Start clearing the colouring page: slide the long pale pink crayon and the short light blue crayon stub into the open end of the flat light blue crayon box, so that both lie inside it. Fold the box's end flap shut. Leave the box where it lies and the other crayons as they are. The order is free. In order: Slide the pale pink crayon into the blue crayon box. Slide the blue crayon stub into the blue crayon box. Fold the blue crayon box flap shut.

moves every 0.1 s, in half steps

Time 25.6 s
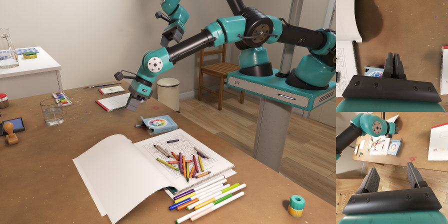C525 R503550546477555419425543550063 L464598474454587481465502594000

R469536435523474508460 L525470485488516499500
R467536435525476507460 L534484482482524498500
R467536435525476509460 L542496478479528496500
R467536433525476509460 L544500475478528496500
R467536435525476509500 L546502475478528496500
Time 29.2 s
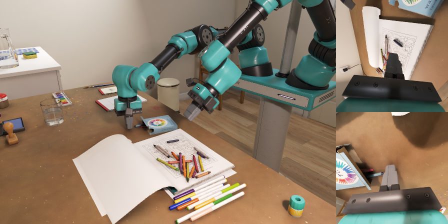C525 R463616470497600499407497464000 L516596447434570473562572532000

R500514500
R500512500
R500512500
R500510500
R500506500
hold
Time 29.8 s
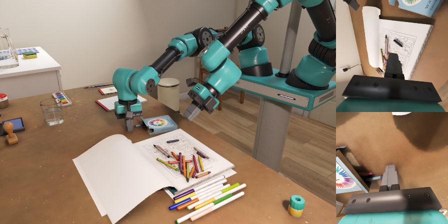C525 R463619470497600499407497464000 L516595447434570473562572532000

hold
R506502503
R515500507500500498500
R523500508502500496500
R523500508501500494500
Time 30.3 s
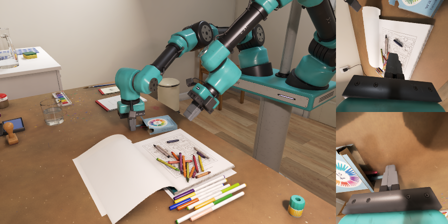C525 R467619472499600500407499463000 L516595447434570473562572532000

R523500508501500494500
R523500510501500494500
R523498510501500494500
R523498510503500494500
R521500508
